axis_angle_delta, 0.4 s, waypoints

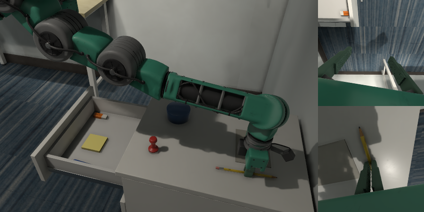R 140 -856 122, 0 0 -100, -95 -31 0, 6. L 330 -14 306, 0 0 -100, 0 100 0, 104. Base. Camera -422 -881 785, 67 39 -63, 50 -87 0

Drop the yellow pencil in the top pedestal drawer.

right position: -0.1 1.1 3.9; rotation: -0.36 0.00 0.93 0.3; gripper: 0.0
left position: 0.0 0.0 0.0
base: 0.0 0.0 0.0
